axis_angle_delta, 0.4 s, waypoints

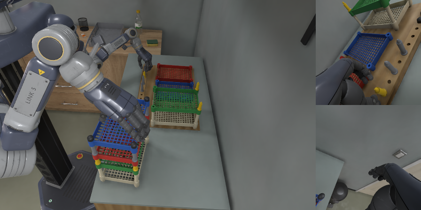R 561 -208 524, 0 0 -100, 100 0 0, 96, tips 15 -12 123, 21 106 124, 4 106 125, -13 107 122, -28 104 102. L 320 601 95, 0 0 -100, -96 27 0, 32, tips 15 -24 124, 24 -71 125, 6 -70 125, -10 -40 66, -21 -39 60. Base. Camera 733 -520 945, -19 68 -71, 95 30 4

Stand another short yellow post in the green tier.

right position: 0.0 0.0 0.0; rotation: 0.28 0.96 0.01 0.1
left position: -0.2 -0.1 -1.5; gripper: 2.3; thumb: 0.0 -0.4 0.0; index: 0.0 0.4 0.0; middle: 0.0 0.5 0.0; ring: 0.0 0.0 0.0; little: 0.0 0.0 0.0
base: 0.0 0.0 0.0
